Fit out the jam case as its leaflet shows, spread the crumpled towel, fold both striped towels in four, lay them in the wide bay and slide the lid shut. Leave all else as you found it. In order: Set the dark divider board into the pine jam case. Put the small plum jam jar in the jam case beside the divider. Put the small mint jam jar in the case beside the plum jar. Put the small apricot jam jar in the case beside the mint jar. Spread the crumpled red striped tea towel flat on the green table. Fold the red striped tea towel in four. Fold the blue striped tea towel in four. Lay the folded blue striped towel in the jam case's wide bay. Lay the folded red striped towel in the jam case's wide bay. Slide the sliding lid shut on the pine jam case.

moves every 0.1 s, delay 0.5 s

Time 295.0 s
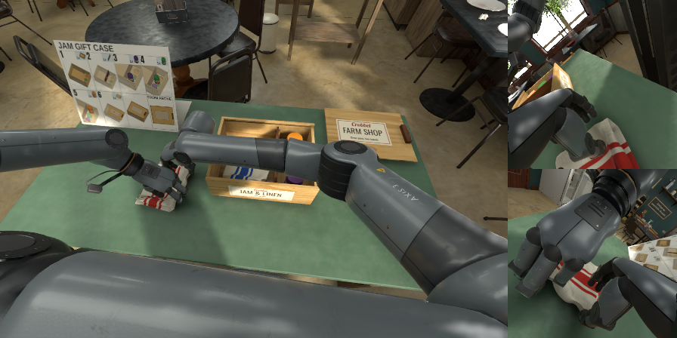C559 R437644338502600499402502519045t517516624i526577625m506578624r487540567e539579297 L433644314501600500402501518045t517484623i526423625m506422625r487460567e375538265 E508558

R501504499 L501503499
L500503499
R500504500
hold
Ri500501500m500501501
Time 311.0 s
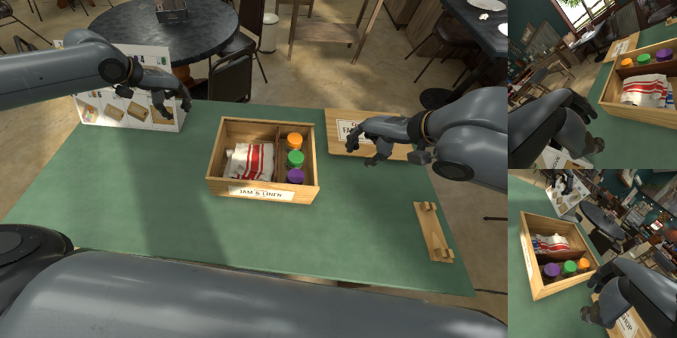C559 R565601322500600500454500589036t517521623i526573625m506573625r487540566e625537227 L442601361501600500426500433036t516479624i526427624m506427625r487460567e377537272 E508558

B497500494
B491500484
B485500470
R501499497e504525496 L501498498 B479501458
Re504526496 L502498498 B473501448
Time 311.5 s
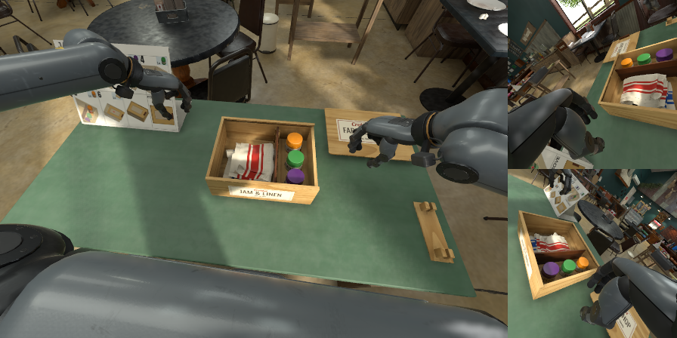C559 R566600322500600500454500589036t517521623i526573625m506573625r487540566e625537226 L442601361500600500426500433036t516479624i526427624m506427625r487460567e377537272 E508558

R502499498 B468502440
R501499498e500504499 L501499499 B465502434
B462503428
B459503424
B458503421
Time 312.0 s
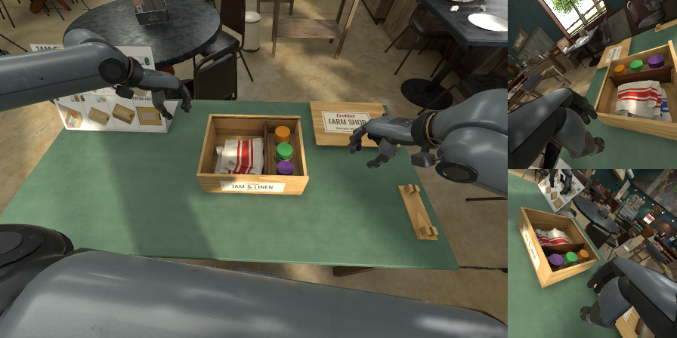C559 R566601322500600500454500589036t517521623i526573625m506573625r487540566e626541229 L442602361501600500426500433036t516479624i526427624m506427625r487460567e376537270 E508558

B458503421
L500500499 B458503422
B460503426
B463503431
B466502438
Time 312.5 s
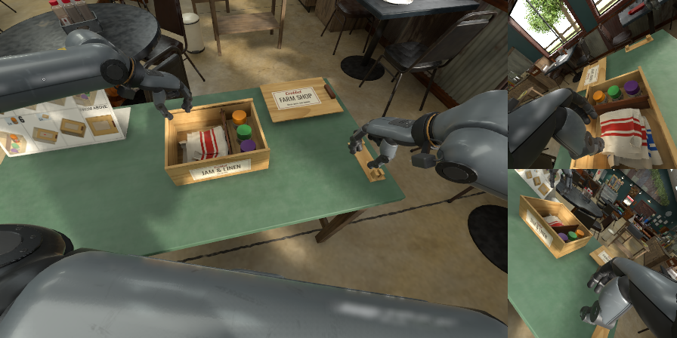C559 R566601322500600500454500589036t517521623i526573625m506573625r487540566e626545230 L442602362500600500426500433036t516479624i526427624m506427625r487460567e376537271 E508558

B470502447
L499500501 B476502456
B481501466
R499501502e499495502 L499501502 B487501478
Re499493502 L498501501 B494501489
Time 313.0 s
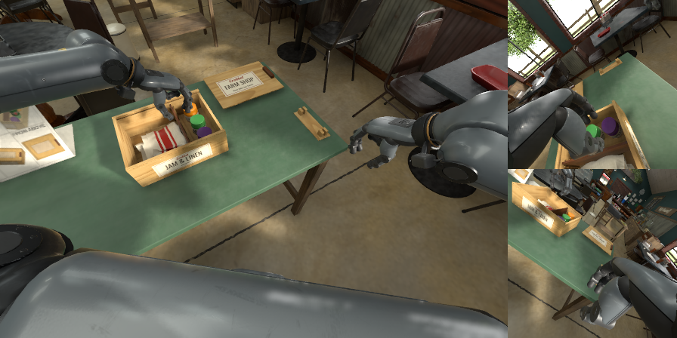C559 R566601322500600500454500589036t517521623i526573625m506573625r487540566e626545230 L442602362500600500426500433036t516479624i526427624m506427625r487460567e376537272 E508558

R498500502e497473503 L497501501 B502501491
Re497476503 B512500483
Re502516499 L500502502 B524500465
R502502503 L503501503 B535499447
Re502515497 L505501505 B543498435
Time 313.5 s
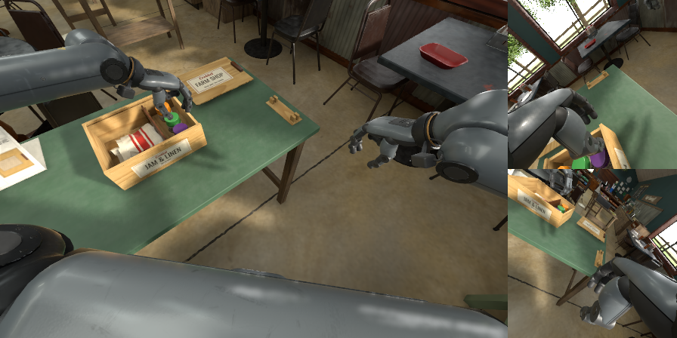C559 R566600322500600500454500589036t517521623i526573625m506573625r487540566e626544226 L442601362500600500426500433036t516479624i526427624m506427625r487460567e376537273 E508558

L505501504 B548497427
Re501508499 B551496424
R501499499 B550496426
B547497433
B541497443
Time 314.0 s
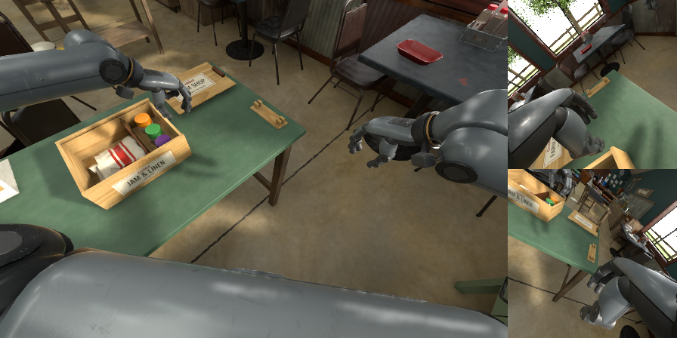C559 R566600322501600500454500589036t517521623i526573625m506573625r487540566e626544226 L442601362501600500426501433036t516479624i526427624m506427625r487460567e376537267 E508558

Re500497500 B532498454
R498499498e500494501 B521498470
Re499491502 L498498496 B510499489
Re496471504 L496498495 B508499507
R497497497 L496498496 B517499523
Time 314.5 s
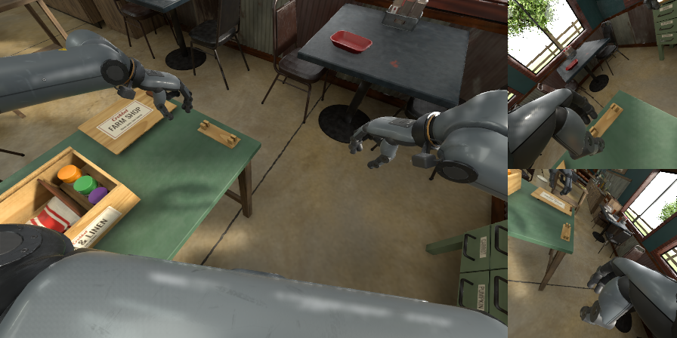C559 R566601322500600500454500589036t517521623i526573625m506573625r487540566e626547224 L442602361500600500426500433036t516479624i526427624m506427625r487460567e375537267 E508558

Re501514501 L497500500 B531500539
R499503507e502516500 B544501554
Re500501501 L500505508 B554502564
R500502505 B560503569
R497499501 B562504572
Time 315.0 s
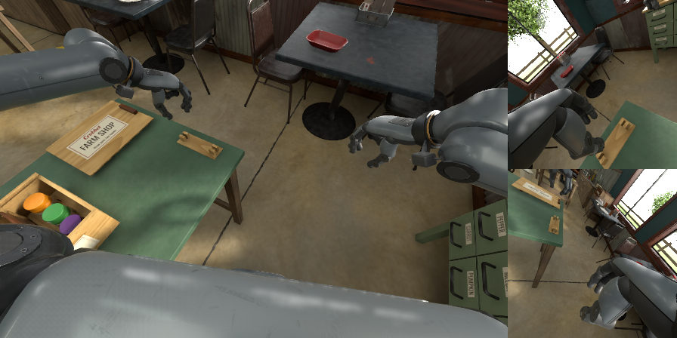C558 R566600322501600500454500589036t517521623i526573625m506573625r487540566e625540225 L442601362500600500426500433036t516479624i526427624m506427625r487460567e377537273 E508558

Re500497500 B561504572
B556503566
B548503556
B538502544
B525501528
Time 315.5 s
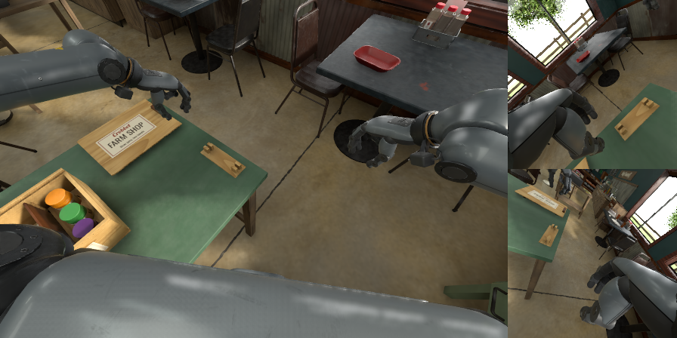C559 R565601322500600500454500589036t517521623i526573625m506573625r487540566e625542218 L441602361500600500426500433036t517479624i526427624m506427625r487460567e377536271 E508558

R500498496e500504500 L500497496 B511501511
R501498494e498487499 L502497496
Re498485499
hold
hold
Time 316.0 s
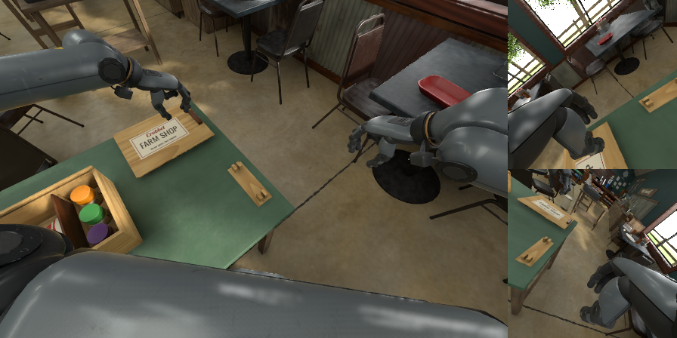C559 R565601322500600499454501589036t517521623i526573625m506573625r487540566e625541222 L441602361500600499426500433036t517479624i526427624m506427625r487460567e377536270 E508558

R500501503
hold
hold
hold
hold
